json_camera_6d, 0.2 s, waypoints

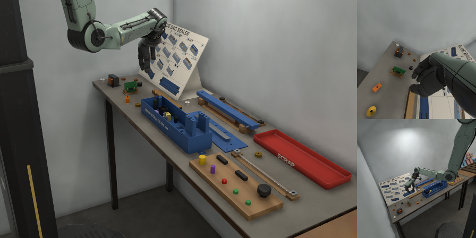R -142 -224 1688, -1 90 43, -27 -42 87, 17, tips 20 38 149, 31 74 150, 8 74 150, -13 48 79. Base. Camera 671, 2 -90 -43
{"arm": {"position": [-0.142, -0.224, 1.688], "rotation": [-0.962, 0.105, -0.252, -0.273, -0.419, 0.866], "gripper": 0.017, "thumb": [0.020, 0.038, 0.149], "index": [0.031, 0.074, 0.150], "middle": [0.008, 0.074, 0.150], "ring": [-0.013, 0.048, 0.079]}, "base": [0.000, 0.000, 0.000]}

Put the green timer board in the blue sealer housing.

{"arm": {"position": [-0.168, -0.216, 1.715], "rotation": [-0.922, 0.151, -0.358, -0.388, -0.413, 0.824], "gripper": 0.018, "thumb": [0.020, 0.038, 0.149], "index": [0.031, 0.075, 0.150], "middle": [0.008, 0.074, 0.149], "ring": [-0.013, 0.048, 0.079]}, "base": [0.000, 0.000, 0.000]}
